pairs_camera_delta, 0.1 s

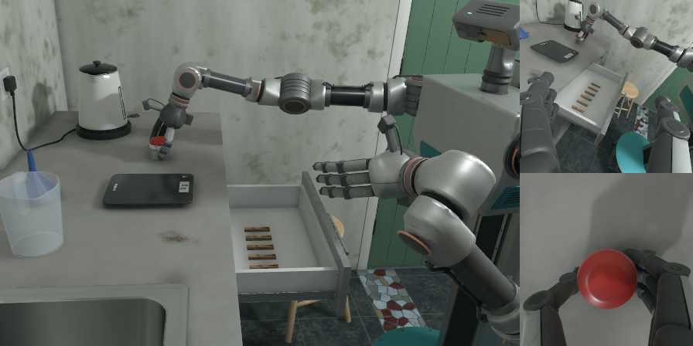R -300 -72 1461, -40 87 29, -29 -42 86, 56, tips 0 -36 144, 23 30 146, 0 38 147, -23 32 146. L 177 -13 864, -38 -12 92, 89 -33 32, 126, tips 0 76 145, 23 -74 147, 0 -74 147, -23 -74 147. Base. Camera 736, 4 -90 -42

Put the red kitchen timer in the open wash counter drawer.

R: position x=+0 y=+0 z=+0 grip=-15 thumb thumb_x=+0 thumb_y=+15 thumb_z=-3 index index_x=+0 index_y=-5 index_z=-1 middle middle_x=+0 middle_y=-16 middle_z=-2 ring ring_x=+0 ring_y=-8 ring_z=-1 | L: position x=+0 y=+0 z=+0
